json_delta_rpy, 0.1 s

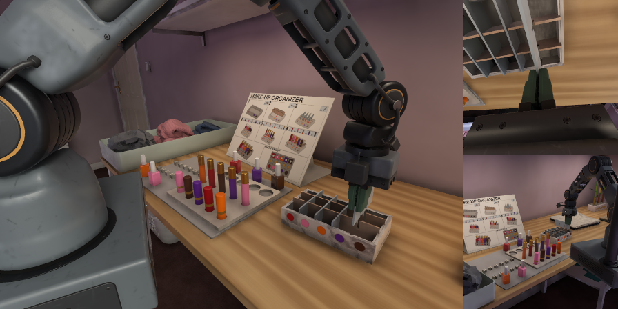R 560 -69 111, 0 0 -100, 40 -92 0, 2. Base. Camera 196 -352 358, 34 88 -33, 93 -38 -5

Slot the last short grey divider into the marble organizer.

{"arm": {"position": {"x": 0.3, "y": 0.6, "z": -5.6}, "rotation": {"roll": 0.0, "pitch": 0.0, "yaw": -0.2}, "grip": 0.00}}
